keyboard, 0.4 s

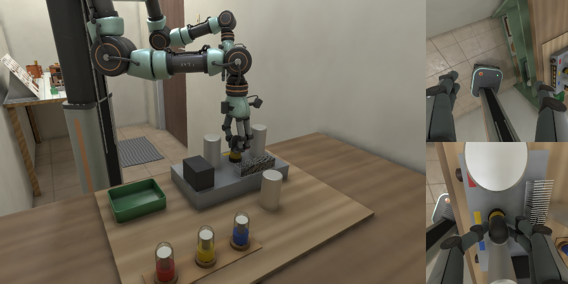R 70 321 683, 2 100 -4, 51 -5 -86, 23, tips 0 -20 145, 12 20 147, -12 19 146. L 72 214 1186, 4 94 -33, 11 -34 -94, 126, tips 0 75 145, 12 -74 147, -12 -74 147. Base. Camera 427, 1 41 91, 100 -2 0

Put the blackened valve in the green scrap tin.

R> r12 x18 thumb 0 10 -6 index 0 -9 -4 middle 0 -9 -3
